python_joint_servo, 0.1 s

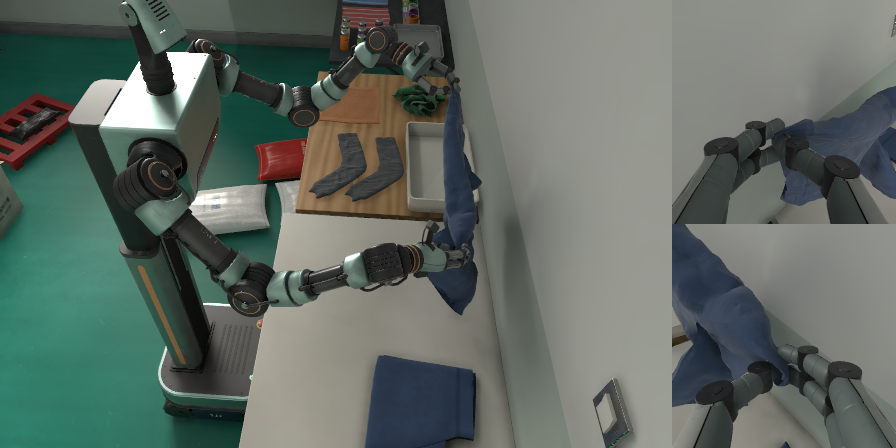R joints 38 16 84 50 -64 36, 751 -223 433, 78 50 -38, 62 -71 34, 0, tips 0 -8 146, 12 3 147, -12 4 148. L joints 50 14 91 46 -74 52, 740 199 578, 80 -52 -30, -60 -75 -28, 0, tips 0 -2 144, 12 -7 149, -12 -8 142. Torso joints 832. Base. Camera 506 -972 1336, -4 67 -74, 100 7 1
right.servo_j([0.668, 0.274, 1.470, 0.878, -1.118, 0.635])
right.gripper.move(0.000)
right.move_thumb(0.000, -0.008, 0.146)
right.move_index(0.012, 0.003, 0.147)
right.move_middle(-0.012, 0.004, 0.148)
left.servo_j([0.872, 0.239, 1.587, 0.809, -1.295, 0.908])
left.gripper.move(0.000)
left.move_thumb(0.000, -0.002, 0.144)
left.move_index(0.012, -0.007, 0.149)
left.move_middle(-0.012, -0.008, 0.142)
torso.move(0.832)
base.move(0.000, 0.000, 0.000)

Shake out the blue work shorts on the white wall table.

right.servo_j([0.669, 0.273, 1.468, 0.879, -1.117, 0.635])
right.move_thumb(0.000, 0.023, 0.126)
right.move_index(0.012, -0.021, 0.132)
right.move_middle(-0.012, -0.024, 0.131)
left.servo_j([0.873, 0.240, 1.586, 0.811, -1.292, 0.908])
left.move_thumb(0.000, -0.027, 0.125)
left.move_index(0.012, 0.024, 0.131)
left.move_middle(-0.012, -0.001, 0.139)
